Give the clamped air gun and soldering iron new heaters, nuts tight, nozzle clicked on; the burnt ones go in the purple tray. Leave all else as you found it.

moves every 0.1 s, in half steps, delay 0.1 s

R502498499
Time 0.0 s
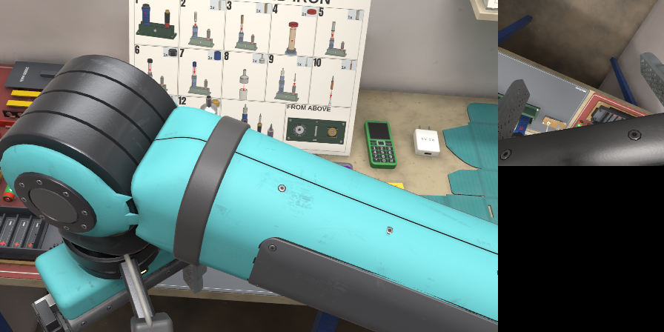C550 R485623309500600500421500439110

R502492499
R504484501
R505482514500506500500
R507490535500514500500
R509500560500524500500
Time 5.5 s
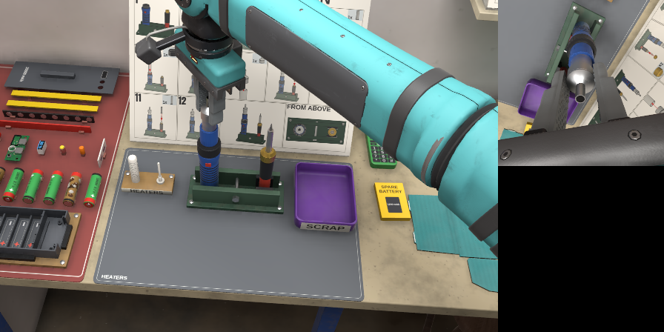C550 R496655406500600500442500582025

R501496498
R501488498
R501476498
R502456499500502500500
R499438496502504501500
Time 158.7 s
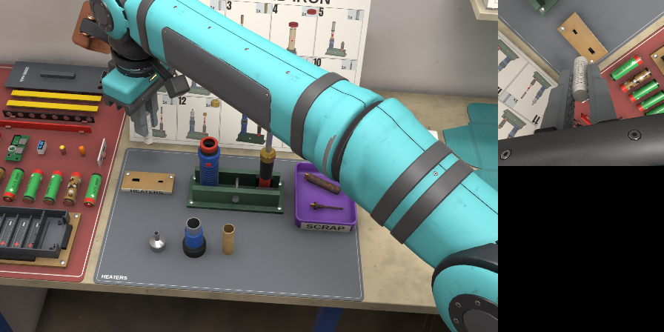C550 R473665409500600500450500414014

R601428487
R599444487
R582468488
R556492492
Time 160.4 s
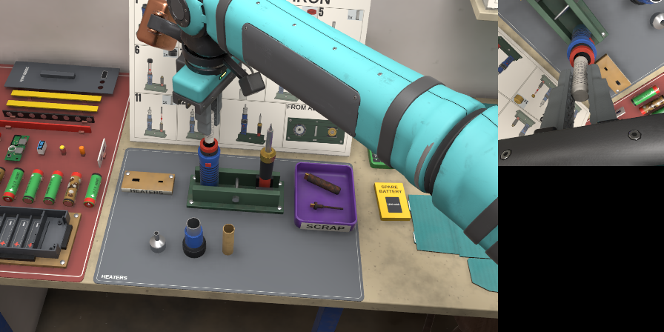C550 R496663406500600500450500414014

R501514498
R502510499
hold
hold
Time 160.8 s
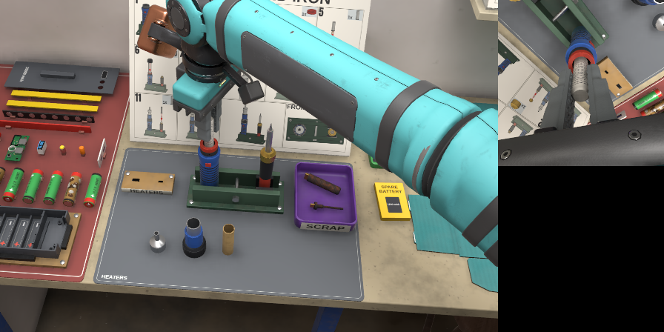C550 R496666406500600500450500414014

R502500499500500500518
hold
hold
hold
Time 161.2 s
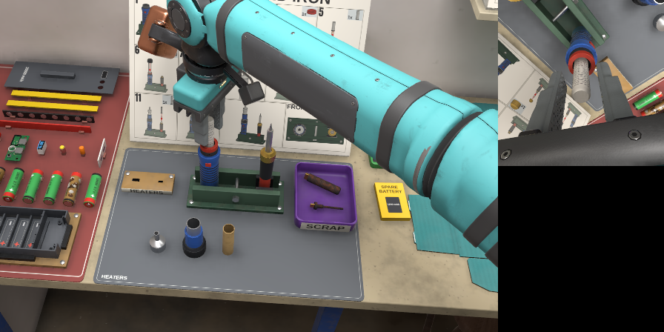C550 R496666406500600500450500414032

R501494498
R501484498500498500500
R501468498500494500500
R503442495500484500500
R504420491500474500500
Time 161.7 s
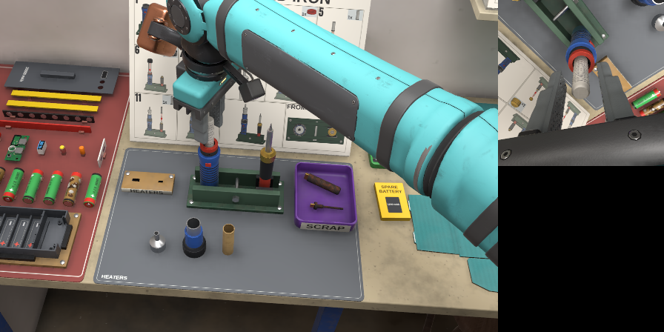C550 R496664406500600500451500413032

R508420479500470500500
R510436470500470500500
R516472455500470500500
R519506443500468500500
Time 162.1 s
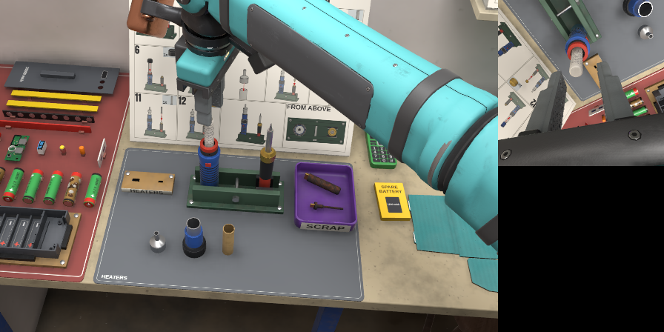C550 R497651403500600500466500406032

R521540437500462500500
R518558439499460502504
R519572443498458501500
R518576447498456499500
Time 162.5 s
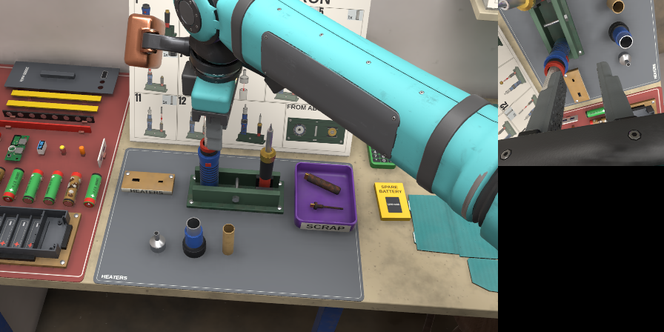C550 R500656393500600501489501401036

R518582449500456500500
R517584451500456500500
R517586453500460500500
R514582456500464500500
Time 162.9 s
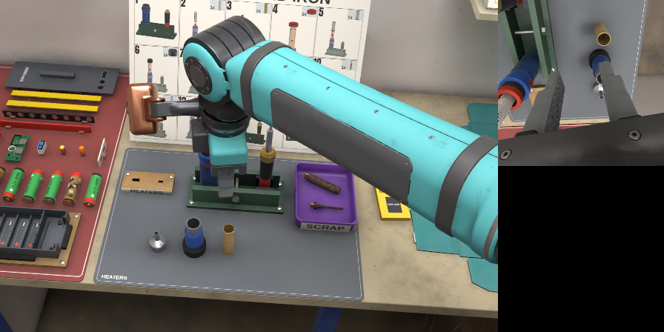C550 R503671384500600500516500401036

R511566468499472502500
R508546479499482502500
R504522491
R503508495500496500500
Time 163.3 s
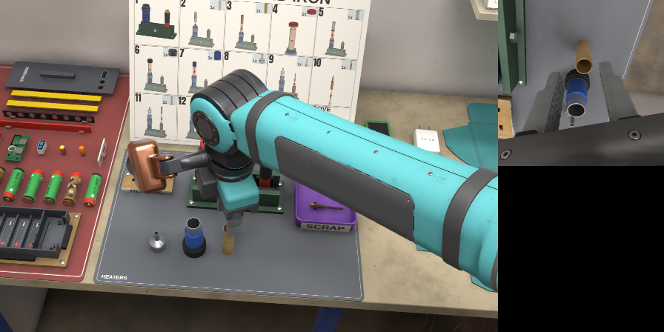C550 R505685378500600500535500406036

hold
R502498499500500500500
hold
R500498500
R500506500
R501518498
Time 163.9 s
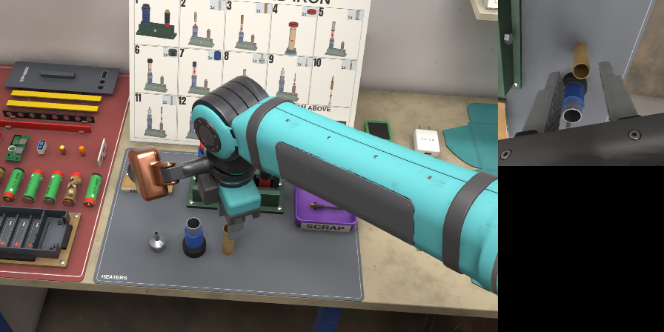C550 R505686377500600500536500407036

R501536498
R501548498
R500546500
R502536499
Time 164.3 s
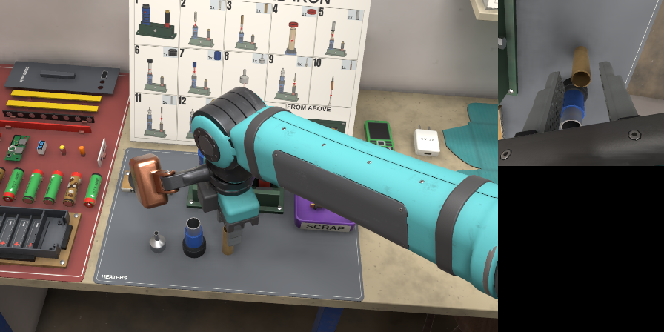C550 R505692377500600500536500407036

R502518499
hold
hold
R501498498500500500477
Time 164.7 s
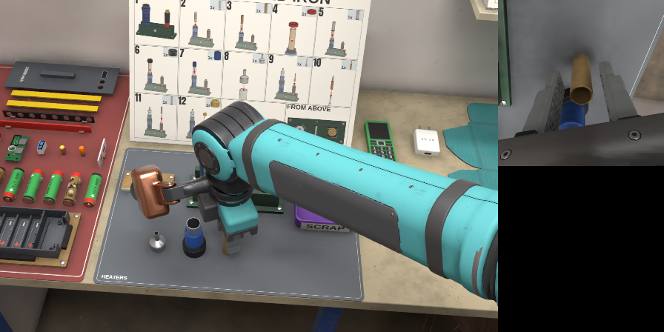C550 R505697377500600500536500407036

hold
hold
hold
R502496501
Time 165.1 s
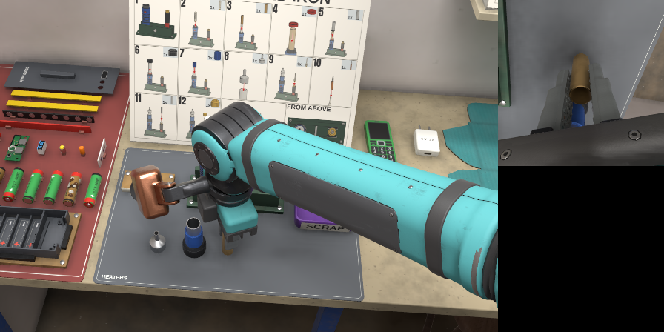C550 R505697377500600500536500407018

R502484501
R502466501
R498434506
R496408514
R493390527500494500500
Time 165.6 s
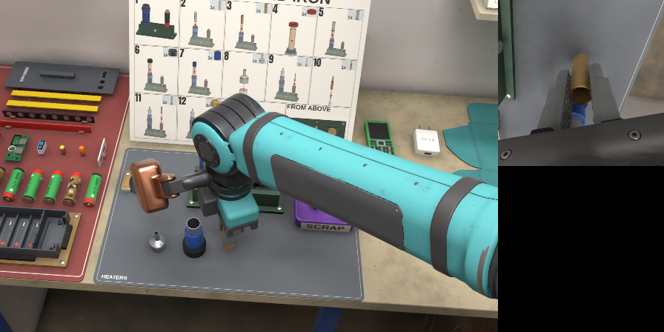C550 R505691377500600500536500407018

R490386537500488500500
R488384546500476500500
R484384552500468500500
R483384558500462500500
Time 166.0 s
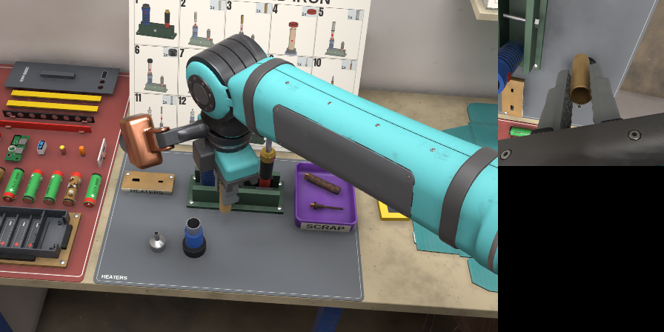C550 R503671384500600500543500410018

R482388561500464500500
R481394565500476500500
R480402567500488500500
R483422564
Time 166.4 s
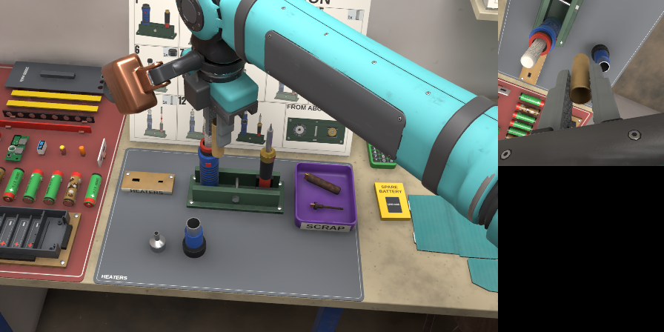C550 R500651394499600500561500421018

R485446556
R489478541
R494502523501500498500
R497510510
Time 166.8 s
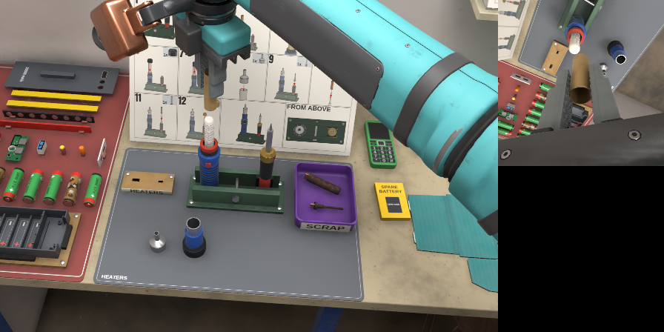C550 R497640405499600500562500422018

hold
hold
hold
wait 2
R502508499
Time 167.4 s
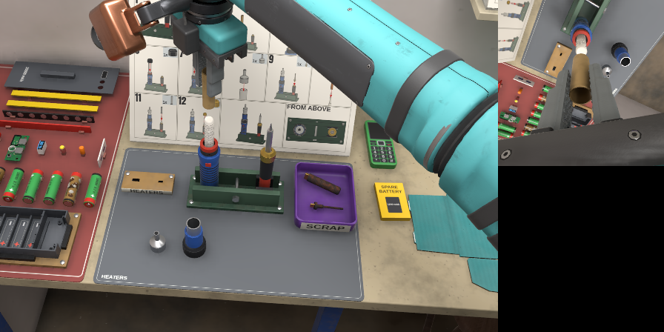C550 R496642406500600500562500422018

R502520499
R502530499
R501532498
R501528498
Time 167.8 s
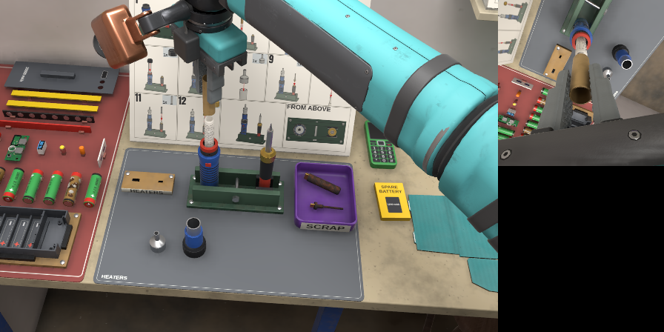C550 R496646406500600500562500422018

R501526498
R502530499
R502542499
R502552499
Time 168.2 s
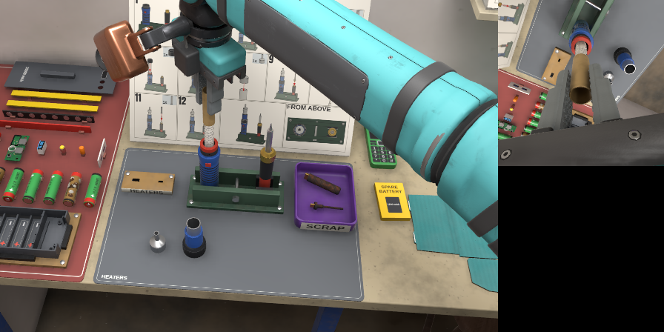C550 R496652406500600500562500422018

R501554498
R501546498
R501534498
R502524499
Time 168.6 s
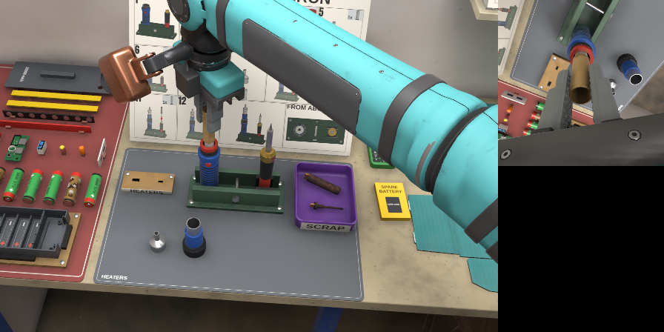C550 R496662406500600500562500422018

R502518499
hold
R501502498
hold
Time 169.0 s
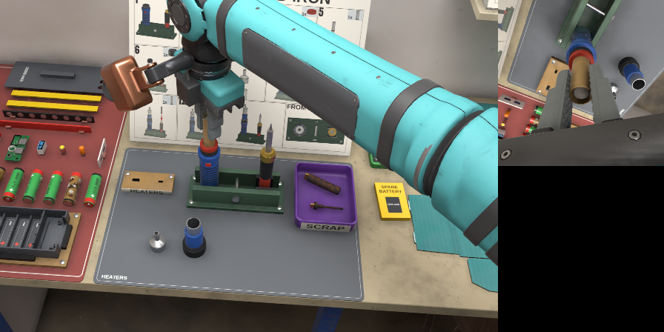C550 R496665406500600500562500422018

hold
R501500498499500502518
hold
hold
hold
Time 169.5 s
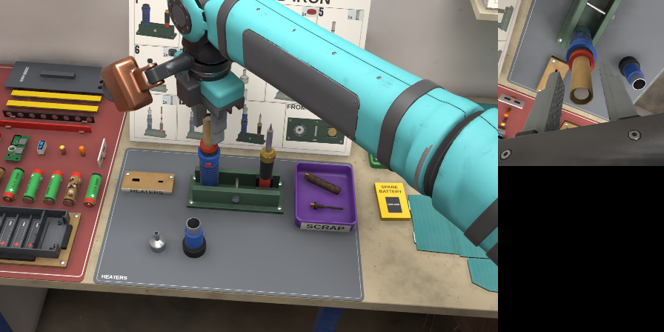C550 R496665406499600500562500422036

R502488499
R502476499500498500500
R501452496500496500500
R500426492500492500500
R498416483500490500500
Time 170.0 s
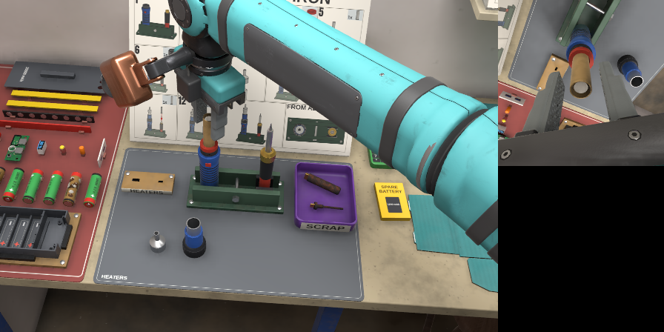C550 R496661406500600500563500422036

R497424472500490500500
R494458459500490500500
R493496447500488500500
R490536435500486500504
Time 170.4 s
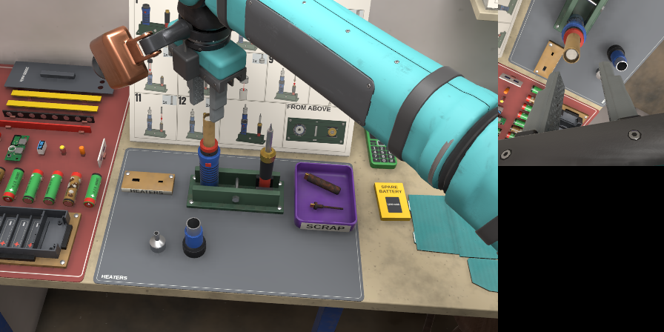C550 R495649402500600500567500426036

R490570429500484500500
R490594427500482500500
R492604430500480500500
R492606438500482500500
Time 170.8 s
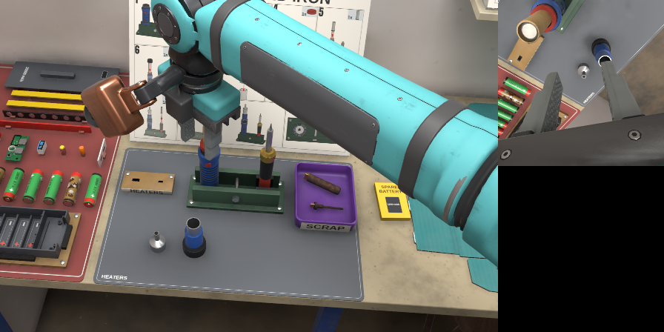C550 R493660390500600500574500433040

R492602444500484500500
R495588457499486502500
R497564470
R500536484499494502500
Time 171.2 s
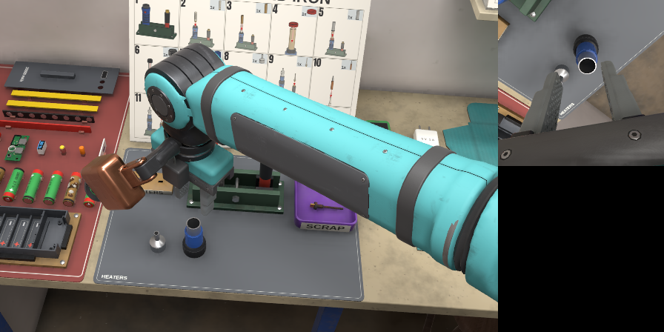C550 R492679380500600500581500442040

hold
hold
hold
R502512499
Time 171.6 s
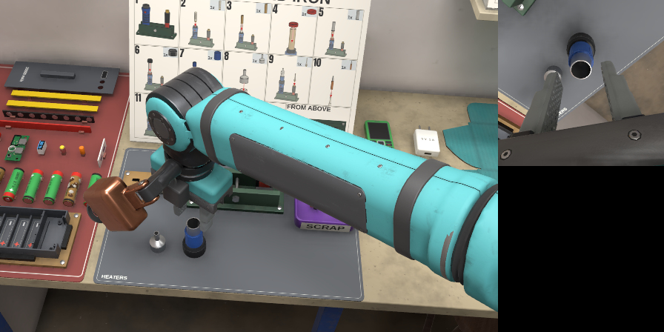C550 R491684378500600500583500444040

R501526498
R500536500
R500534500
R502522499
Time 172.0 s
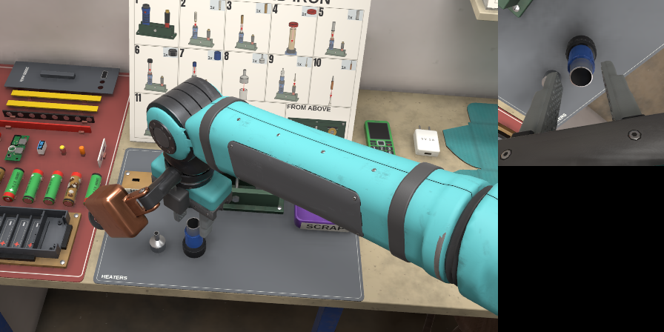C550 R491688378500600500583500444040

R502510499
hold
hold
R502496499501500498473
hold
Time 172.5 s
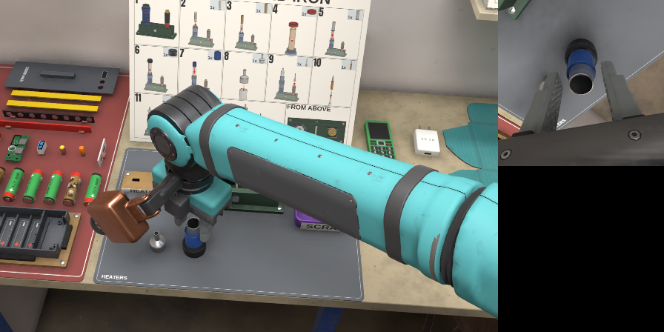C550 R491691378499600500583500444040

hold
hold
R500490500
R500478500
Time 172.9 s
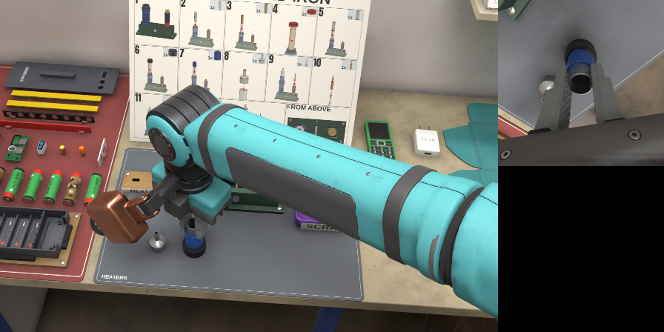C550 R491691378500600500583500444021

R502452501
R502422501499496502500
R503394505499490502490
R504378509500482500500
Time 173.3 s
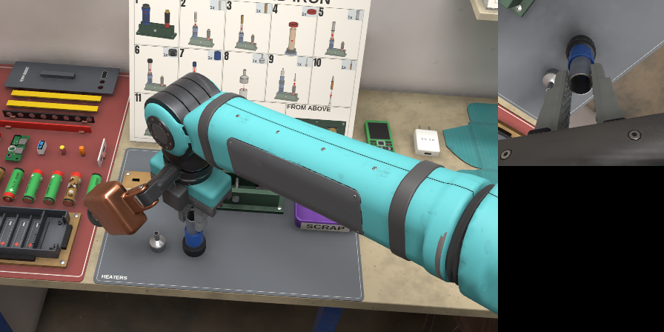C550 R491684378500600500583500444021

R505372520500478500500
R507372529500476500500
R510376540500476500500
R510380550501476498500
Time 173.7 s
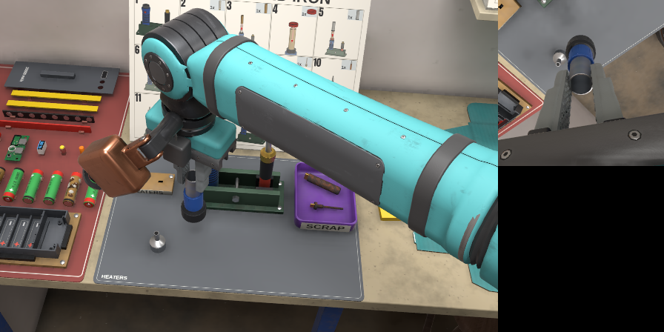C550 R492661381500600500589500455021

R512388563501476498500
R515396576500476500500
R515414583500478500500
R517436585500482500500
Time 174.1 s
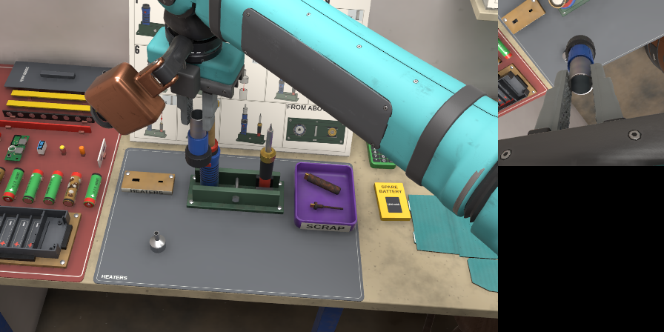C550 R494641392500600500595500470021

R514466572501486498500
R511494551501490498500
R506506524
R504506509
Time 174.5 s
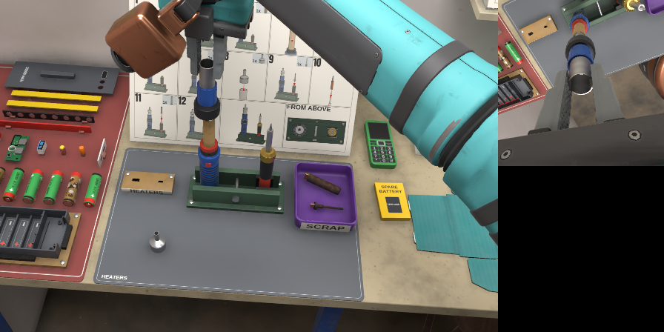C550 R496633405500600499598500479021

hold
hold
hold
R501508498
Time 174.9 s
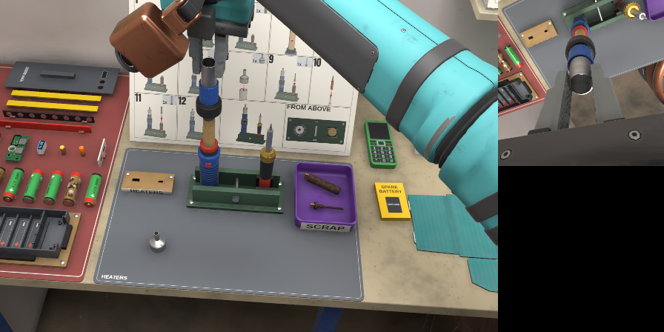C550 R496634406500600500598500480021

R501518498
R501526498
R502528499
R502526499
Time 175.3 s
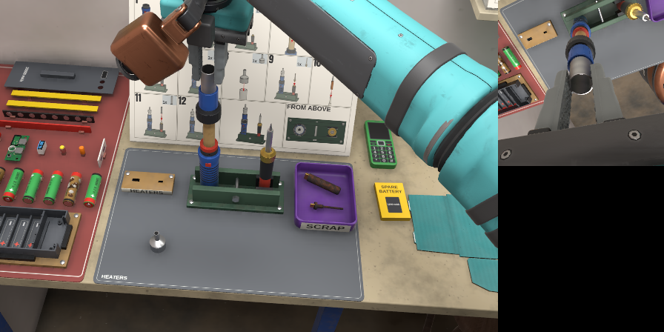C550 R496638406501600500598499480021

R502524499
R501520498
R501516498
hold
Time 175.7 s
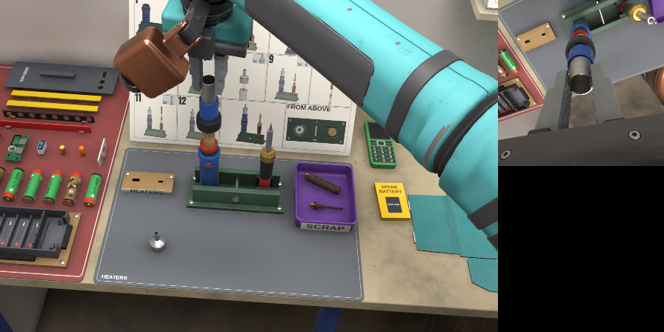C550 R496642406500600500598500480021

hold
hold
R502510499
R502526499
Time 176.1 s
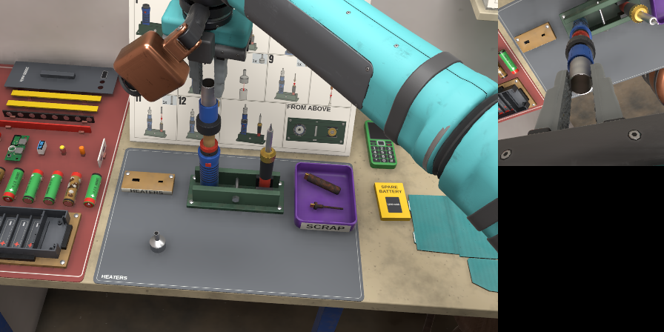C550 R496643406500600500598500480021

R502542499
R501546498
R501542498
R501534498
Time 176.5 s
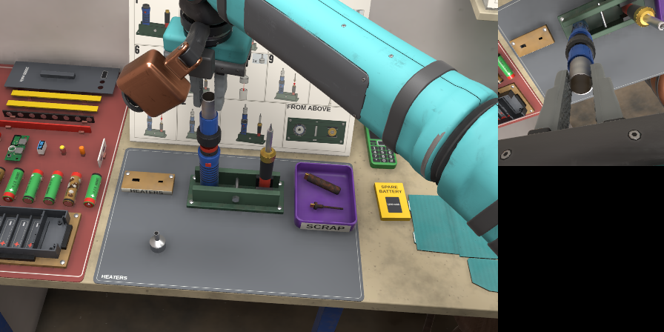C550 R496651406501600500598499480021

R502528499
R502522499
R502514499
hold
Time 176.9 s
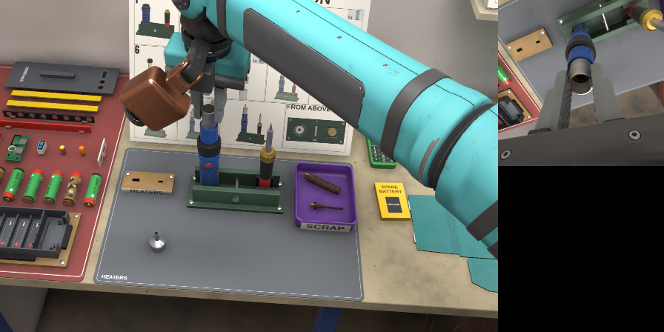C550 R496657406500600500598500480021

hold
R501500498500500500519
hold
hold
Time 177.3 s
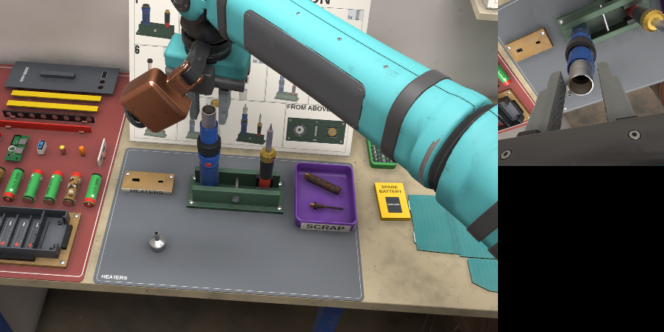C550 R496657406500600500598500480040

R502498499
R502500499499498502500
R502508499499492502500
R502518499500484500500
R501534498500474500500
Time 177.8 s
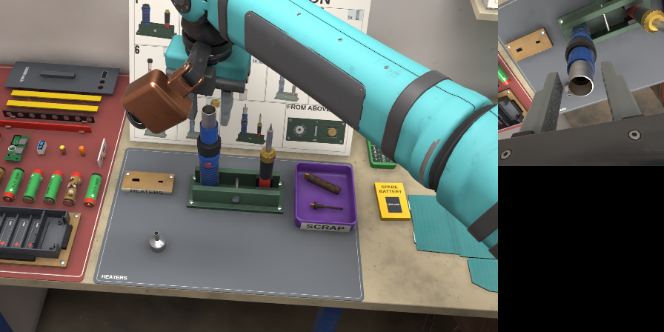C550 R496658406500600500598500481040

R500546500500464500510
R501554498500458500500
R501556498500458500500
R501546498500466500500
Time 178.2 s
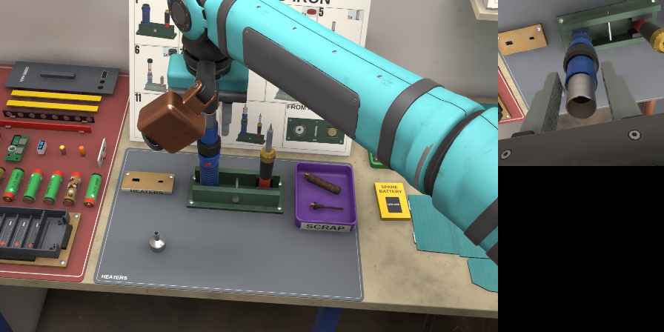C550 R496666406500600500600500502040

R502534499500476500500
R502516499500486500500
hold
hold
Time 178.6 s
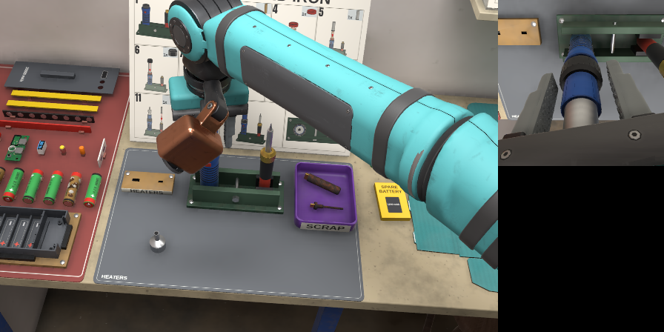C550 R496673406500600500598500519050

hold
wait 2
R500498500502500501477
hold
hold
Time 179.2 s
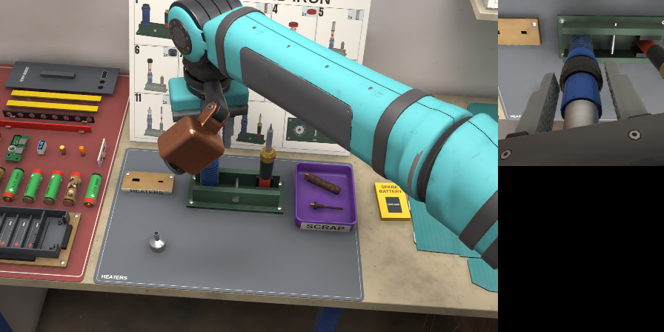C550 R496673406500600500598500520037

hold
R501498498500518500500
R501498498500552500500
R501498498500586500500
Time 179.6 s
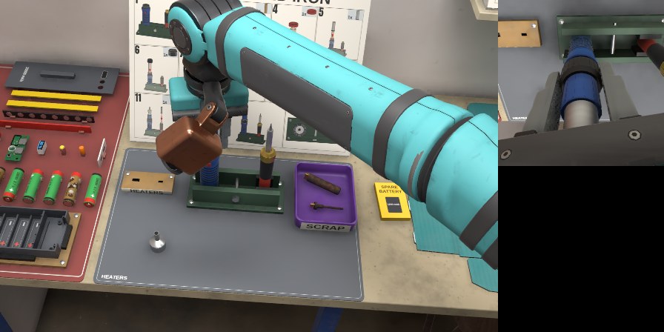C550 R496673406500600500599500514037

R501498498500610500500
R501498498500624500500
R501498498500628500500
R501498498500630500500
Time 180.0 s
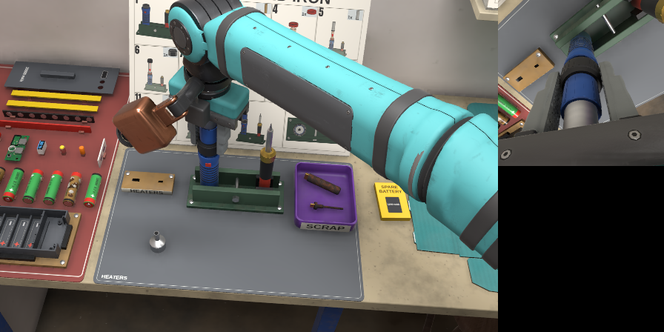C550 R496673406500600500585500447037

R501498498500630500500
R501496498500630500500
R501496498500630500500
R501496498500630500500
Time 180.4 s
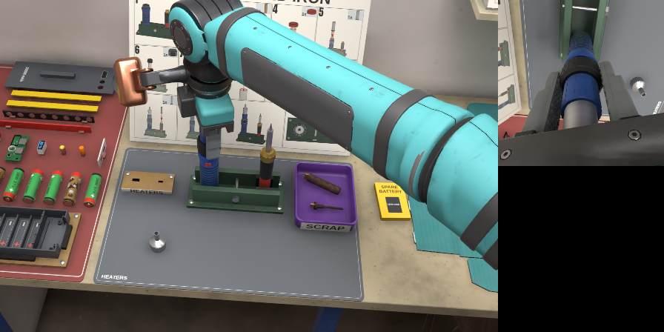C550 R496673406500600500519500402037

R500496500500630500500
R500496500500630500500
R500496500500630500500
R500496500500630500500
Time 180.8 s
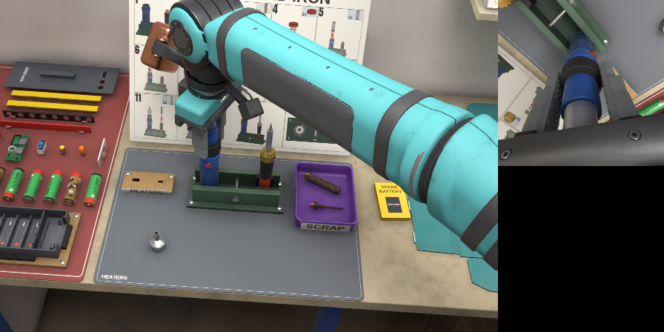C550 R496673406500600500440500420037

R500496500500630500500
R500496500500630500500
R500496500500630500500
R500496500500630500500
